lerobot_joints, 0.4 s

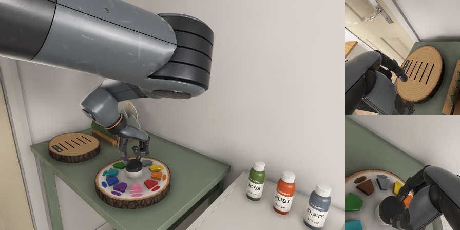R joints 73 27 -90 100 -144 77 -80, 450 68 93, -1 0 -100, 100 0 -1, 15, tips 17 22 124, 25 63 125, 6 44 75, -13 40 66. L joints 78 75 -96 106 107 -98 -157, 443 347 175, 0 0 -100, 94 -35 0, 24, tips 16 -19 123, 26 -74 125, 6 -44 75, -13 -40 66. Torso joints 746. Camera 204 -500 453, 53 78 -33, 83 -55 3
{"right_j1.pos": 73.3, "right_j2.pos": 26.8, "right_j3.pos": -89.5, "right_j4.pos": 99.9, "right_j5.pos": -144.4, "right_j6.pos": 77.0, "right_j7.pos": -79.8, "right_grip.pos": 16, "right_thumb_x.pos": 17.0, "right_thumb_y.pos": 21.6, "right_thumb_z.pos": 123.6, "right_index_x.pos": 25.0, "right_index_y.pos": 63.2, "right_index_z.pos": 124.9, "right_middle_x.pos": 5.6, "right_middle_y.pos": 43.5, "right_middle_z.pos": 75.1, "right_ring_x.pos": -13.1, "right_ring_y.pos": 40.2, "right_ring_z.pos": 66.2, "left_j1.pos": 78.4, "left_j2.pos": 75.0, "left_j3.pos": -96.2, "left_j4.pos": 106.5, "left_j5.pos": 106.9, "left_j6.pos": -97.6, "left_j7.pos": -156.7, "left_grip.pos": 25, "left_thumb_x.pos": 16.3, "left_thumb_y.pos": -18.8, "left_thumb_z.pos": 123.4, "left_index_x.pos": 26.0, "left_index_y.pos": -74.3, "left_index_z.pos": 124.9, "left_middle_x.pos": 5.6, "left_middle_y.pos": -43.6, "left_middle_z.pos": 74.8, "left_ring_x.pos": -13.1, "left_ring_y.pos": -40.2, "left_ring_z.pos": 66.3, "t1.pos": 745.9}

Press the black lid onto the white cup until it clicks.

{"right_j1.pos": 73.3, "right_j2.pos": 26.8, "right_j3.pos": -89.5, "right_j4.pos": 99.9, "right_j5.pos": -144.4, "right_j6.pos": 77.1, "right_j7.pos": -79.8, "right_grip.pos": 4, "right_thumb_x.pos": 17.0, "right_thumb_y.pos": 29.5, "right_thumb_z.pos": 123.6, "right_index_x.pos": 24.7, "right_index_y.pos": 55.1, "right_index_z.pos": 125.0, "right_middle_x.pos": 5.6, "right_middle_y.pos": 43.5, "right_middle_z.pos": 74.8, "right_ring_x.pos": -13.4, "right_ring_y.pos": 40.2, "right_ring_z.pos": 65.9, "left_j1.pos": 78.4, "left_j2.pos": 75.0, "left_j3.pos": -96.2, "left_j4.pos": 106.5, "left_j5.pos": 106.9, "left_j6.pos": -97.6, "left_j7.pos": -156.8, "left_grip.pos": 25, "left_thumb_x.pos": 16.3, "left_thumb_y.pos": -18.9, "left_thumb_z.pos": 123.4, "left_index_x.pos": 25.6, "left_index_y.pos": -73.6, "left_index_z.pos": 124.8, "left_middle_x.pos": 5.6, "left_middle_y.pos": -43.5, "left_middle_z.pos": 74.8, "left_ring_x.pos": -13.3, "left_ring_y.pos": -40.2, "left_ring_z.pos": 66.4, "t1.pos": 745.9}
